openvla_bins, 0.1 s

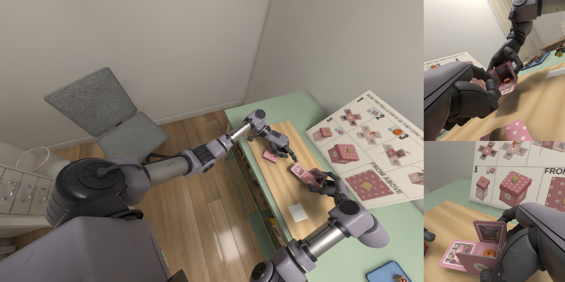R 444 171 611, -40 -9 91, 82 -48 31, 36, tips 15 12 116, 24 81 118, 5 45 62, -12 42 56, -28 39 51. L 339 78 685, 39 82 42, -68 -4 73, 0, tips 32 -78 94, 26 -110 122, 5 -40 64, -11 -37 59, -27 -36 54. Base. Camera 680, 0 -50 -87

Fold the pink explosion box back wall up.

128 121 116 128 128 128 54 128 128 128 128 128 128 128 128 128 128 128 128 128 128 128 128 128 127 127 130 127 0 128 128 128 128 128 128 128 128 128 128 128 128 128 128 128 128 128 128
